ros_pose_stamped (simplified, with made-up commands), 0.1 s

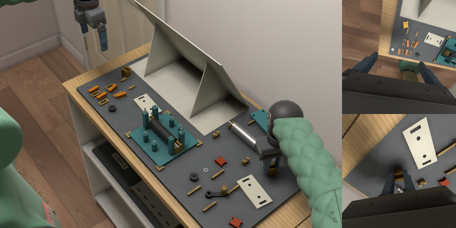R 749 -194 45, 0 -1 -100, -92 39 0, 23. L 532 424 220, 0 0 -100, 5 -100 0, 110. Camera 109 -620 1033, 39 56 -73, 82 -57 -1
right_pose: {position: {x: 0.7493, y: -0.1936, z: 0.0451}, orientation: {x: 0.554, y: -0.833, z: 0.003, w: 0.001}}
right_gripper: {position: 0.0231}
left_pose: {position: {x: 0.5322, y: 0.4243, z: 0.2198}, orientation: {x: 1.000, y: 0.026, z: -0.001, w: 0.002}}
left_gripper: {position: 0.1100}

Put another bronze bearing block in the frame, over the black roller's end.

right_pose: {position: {x: 0.7494, y: -0.1937, z: 0.0452}, orientation: {x: 0.554, y: -0.833, z: 0.002, w: 0.001}}
right_gripper: {position: 0.0000}
left_pose: {position: {x: 0.5326, y: 0.4241, z: 0.2197}, orientation: {x: 1.000, y: 0.026, z: -0.001, w: 0.002}}
